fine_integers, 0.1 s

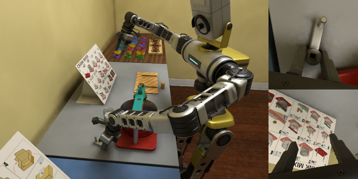R 409 -390 302, 38 1 -93, -33 94 -12, 64. L 561 99 18, 28 -23 -93, -64 -77 0, 29. Base. Camera 567 745 705, -19 -84 -52, -98 22 0
40892,-38977,30208,-4973,27122,-785,6393,56089,9857,1839,27964,-10038,5311,2869,0,0,0

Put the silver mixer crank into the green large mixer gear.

40888,-38980,30209,-4972,27123,-788,6393,55991,9834,3340,27821,-10330,5283,0,-1,0,2
